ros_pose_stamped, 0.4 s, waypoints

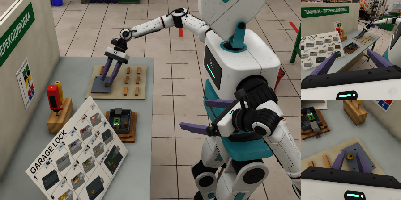R 556 -429 52, 48 45 -75, 68 -73 0, 46. L 274 247 319, 53 -75 -41, -78 -62 13, 128. Base. Camera 573 1113 1043, -13 -80 -59, -99 16 0
right_pose: {position: {x: 0.5558, y: -0.4294, z: 0.0519}, orientation: {x: -0.871, y: -0.344, z: -0.326, w: 0.131}}
right_gripper: {position: 0.0458}
left_pose: {position: {x: 0.2742, y: 0.2472, z: 0.3192}, orientation: {x: 0.770, y: -0.333, z: 0.465, w: 0.283}}
left_gripper: {position: 0.1280}
base: {forward: 0.0000, left: 0.0000, turn_left: 0.000}

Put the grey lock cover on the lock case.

right_pose: {position: {x: 0.5565, y: -0.4287, z: 0.0316}, orientation: {x: -0.872, y: -0.343, z: -0.326, w: 0.127}}
left_pose: {position: {x: 0.2743, y: 0.2473, z: 0.3192}, orientation: {x: 0.770, y: -0.333, z: 0.465, w: 0.283}}
